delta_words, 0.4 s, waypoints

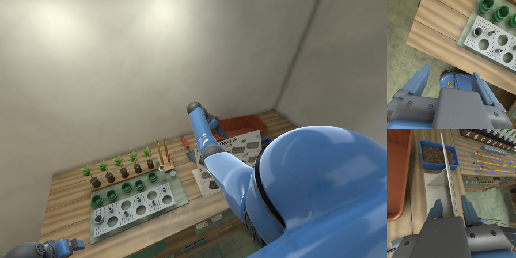R 164 655 651, 72 68 -14, 31 -49 -81, 44. L -443 715 121, -16 97 20, 78 0 62, 94. Base. Camera 947, 0 68 73, 100 0 0

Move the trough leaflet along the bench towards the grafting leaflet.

R right 38 down 42 near 14 tipnear 1 ccw 1 L right 0 B500500500
